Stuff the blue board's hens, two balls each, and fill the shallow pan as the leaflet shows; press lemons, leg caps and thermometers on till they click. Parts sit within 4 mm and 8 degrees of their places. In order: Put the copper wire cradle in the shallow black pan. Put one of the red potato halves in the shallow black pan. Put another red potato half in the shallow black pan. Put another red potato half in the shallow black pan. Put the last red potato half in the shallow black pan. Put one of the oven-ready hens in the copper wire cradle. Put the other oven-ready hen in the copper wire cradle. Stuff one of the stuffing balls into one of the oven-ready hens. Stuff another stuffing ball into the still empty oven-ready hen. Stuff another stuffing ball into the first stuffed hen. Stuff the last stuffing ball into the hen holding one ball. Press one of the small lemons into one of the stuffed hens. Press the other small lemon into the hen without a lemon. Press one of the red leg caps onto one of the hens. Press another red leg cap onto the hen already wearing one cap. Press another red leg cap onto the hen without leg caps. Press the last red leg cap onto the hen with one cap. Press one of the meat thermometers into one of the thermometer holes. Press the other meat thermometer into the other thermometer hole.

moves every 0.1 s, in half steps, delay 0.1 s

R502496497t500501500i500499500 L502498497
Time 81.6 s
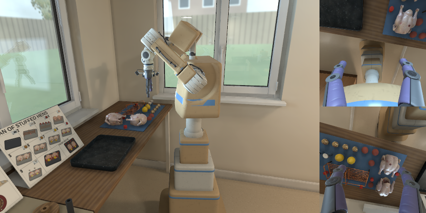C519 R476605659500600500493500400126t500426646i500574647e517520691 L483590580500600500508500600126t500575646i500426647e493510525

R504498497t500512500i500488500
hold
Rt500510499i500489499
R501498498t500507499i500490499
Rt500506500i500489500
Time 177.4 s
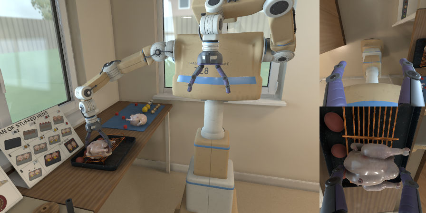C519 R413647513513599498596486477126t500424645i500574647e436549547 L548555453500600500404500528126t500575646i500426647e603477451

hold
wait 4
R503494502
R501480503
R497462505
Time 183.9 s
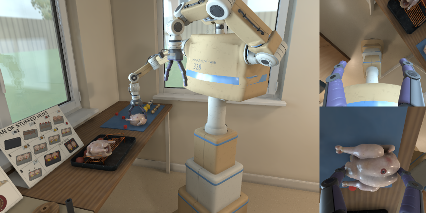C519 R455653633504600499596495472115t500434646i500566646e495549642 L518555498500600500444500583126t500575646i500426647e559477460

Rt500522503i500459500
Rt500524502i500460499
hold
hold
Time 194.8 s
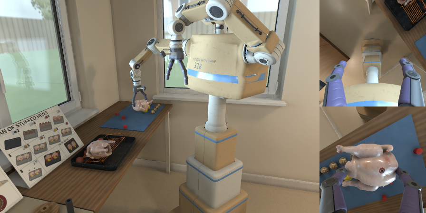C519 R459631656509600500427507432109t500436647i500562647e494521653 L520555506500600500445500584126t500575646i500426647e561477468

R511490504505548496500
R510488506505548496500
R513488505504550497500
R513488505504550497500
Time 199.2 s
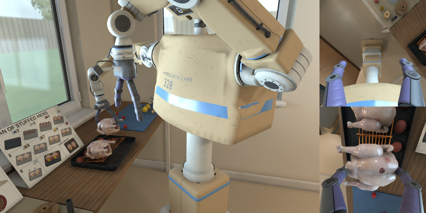C519 R416629550515599496404516522109t500436647i500562647e449525544 L475555397500600500445500583126t500575646i500426647e516477359

B507505500
hold
hold
hold
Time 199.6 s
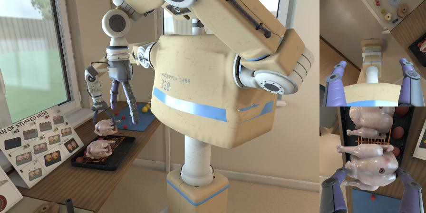C519 R415629548515599496404516522109t500436647i500562647e448525542 L474555395500600500445500583126t500575646i500426647e515477357

hold
hold
R512512500
R518532505500502500500
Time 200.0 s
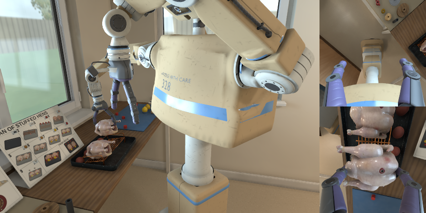C519 R415630548515599496404516522109t500436647i500562647e448527542 L474555394500600500445500583126t500575646i500426647e515477356

R520544505
R519544499
R516540495
R515536494
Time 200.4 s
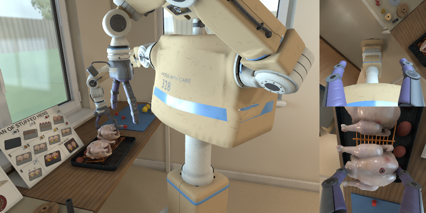C519 R418641549516599495404517523109t500436647i500562647e450539542 L474555395500600500445500583126t500575646i500426647e515477357

R512524495
R511514497
R507502499
R505496498
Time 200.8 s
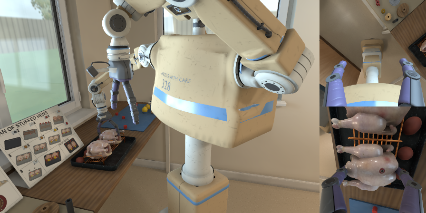C519 R420647548516599495404516523109t500436647i500562647e450544540 L474555394500600500445500583126t500575646i500426647e515477357

hold
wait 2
Rt500525503i500460499
R505496498t500512502i500480502
Rt500500499i500500501
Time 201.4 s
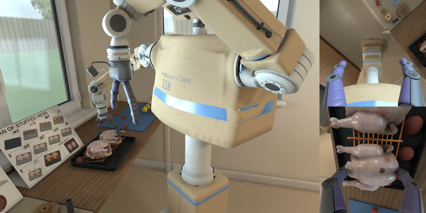C519 R419647548516599496404516523110t500436647i500562647e450544540 L474555394500600500445500583126t500575646i500426647e515477357

Rt500498500i500502500
R505496498
Rt500499501i500500501
Rt500498500i500502500
Rt500498500
Ri500501500
Rt500497500i500504500
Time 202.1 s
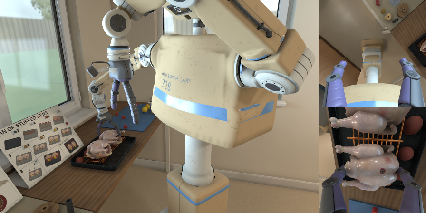C519 R419647548516599496404516523120t500430646i500567647e450544540 L474555394500600500445500583126t500575646i500426647e515477357

Rt500498500
hold
hold
Rt500497500i500503500
hold
Rt500498500
hold
Rt500498499i500503499
hold
Rt500498499
Ri500501499
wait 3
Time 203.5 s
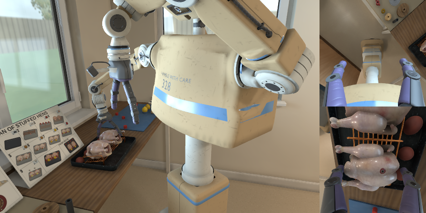C519 R419647548516599496404516523126t500423645i500576645e450544540 L474555394500600500445500583126t500575646i500426647e515477357

hold
R503484499
R500466500
R497450501
R495438502
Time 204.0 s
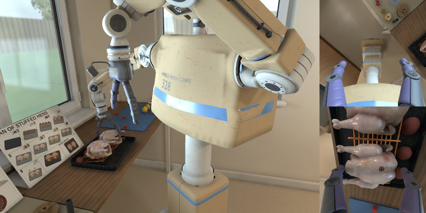C519 R418643548516599496404516523126t500423645i500577645e450539542 L474555394500600500445500583126t500575646i500426647e515477357

R494428503t500507501i500495501
R495418502499500502500
R502410497t500513501i500490501
R510402494498500499500t500511500i500487501
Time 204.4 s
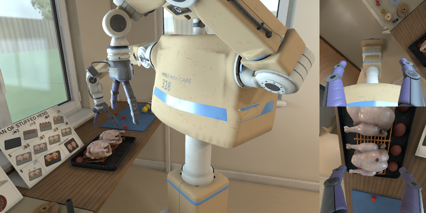C519 R416628549515599496404515523125t500430646i500572646e447518541 L474555395500600500445500583126t500575646i500426647e515477357

R510398499t500509500i500488500
R508406502t500506500i500488500
R506418501t500504500i500489500
R504442500t500505500i500488500
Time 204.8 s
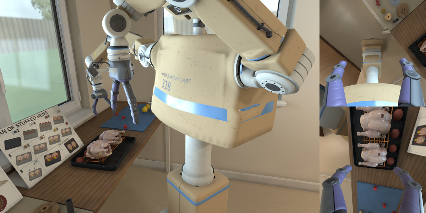C519 R416608549515599496404515523098t500442646i500557647e450500539 L474555394500600500445500583126t500575646i500426647e515477357

R503462499t500505500i500488500
R503482499t500507500i500488500
Rt500508500i500488500
Rt500508500i500488500
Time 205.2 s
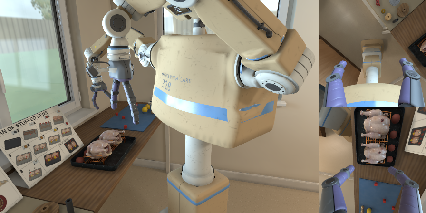C519 R416601549515599495404516523077t500449646i500543647e451497539 L474556394500600500445500583126t500575646i500426647e515477357

Rt500508500i500489500
Rt500508500i500495500
Rt500508500i500495500
R502498497t500511500
